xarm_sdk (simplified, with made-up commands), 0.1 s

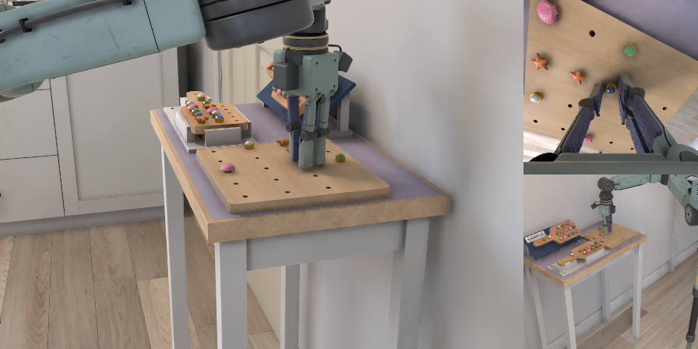R 683 159 20, 1 0 -100, 43 -90 0, 23. Camera 412 -730 317, 21 92 -34, 97 -23 0
arm.set_servo_cartesian([682.6, 158.9, 20.4, 179.8, -0.3, 25.6])
arm.set_gripper_position(160)

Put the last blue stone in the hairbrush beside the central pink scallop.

arm.set_servo_cartesian([682.6, 158.9, 20.3, 179.8, -0.3, 25.6])
arm.set_gripper_position(0)
